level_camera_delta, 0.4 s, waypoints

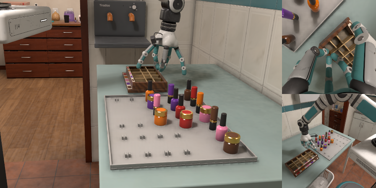R 88 294 1179, -13 99 0, -4 0 100, 10, tips 0 -13 146, 90 -29 144, 8 10 146, -8 11 147, -91 -29 144. Base. Camera 394, 1 33 94, 100 -3 0

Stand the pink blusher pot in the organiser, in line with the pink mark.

R529487434499535497501t500500500i519494488m500501500r500501500l481494487 B500500500
